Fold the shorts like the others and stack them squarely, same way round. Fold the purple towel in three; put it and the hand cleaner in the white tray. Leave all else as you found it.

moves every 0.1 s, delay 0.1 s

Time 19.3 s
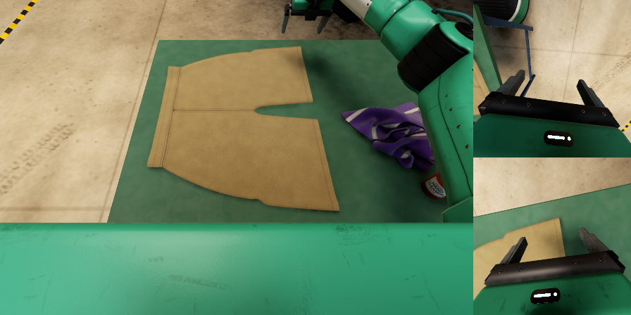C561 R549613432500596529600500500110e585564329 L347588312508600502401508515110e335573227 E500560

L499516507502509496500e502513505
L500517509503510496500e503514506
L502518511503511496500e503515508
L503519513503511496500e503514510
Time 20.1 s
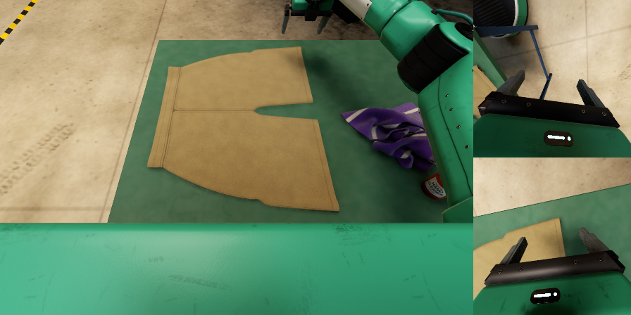C561 R549613432500596529600500500110e585564329 L349605324522597504414518548110e338587236 E500560

L515518524505516497500e507516522
L518516525505517498500e507513524
L521515527506518498500e508512527
L523513529506519499500e509511529
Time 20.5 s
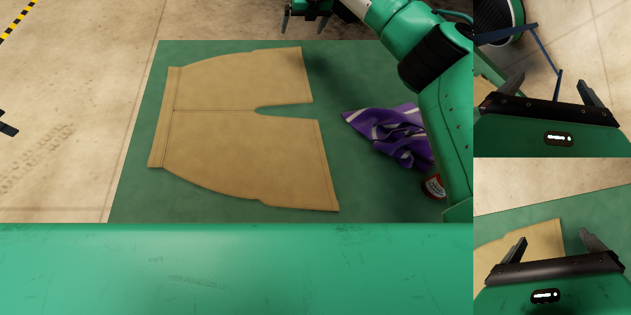C561 R549613432500596529600500500110e585564329 L356613335527596505430517569110e341592246 E500560

L524511531507519499500e510510531
L526509532507520500500e510506532
L528507532507521501500e511504534
L530505532507522501500e512502535
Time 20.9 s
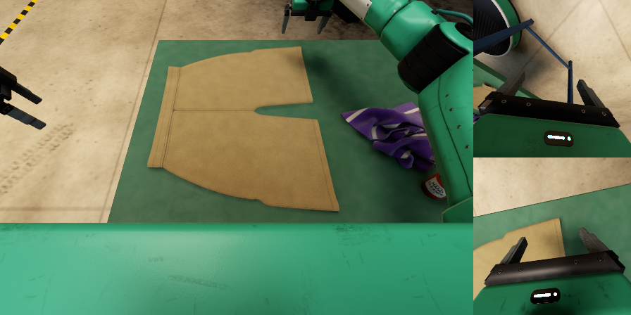C561 R549613431500596529600500500110e585564329 L366618349530595505454510588110e345595259 E500560

L533506533507523501500e514501537
L537506534507525501500e516500539
L542507535507528500500e519499542
L546507535507530500500e522497544
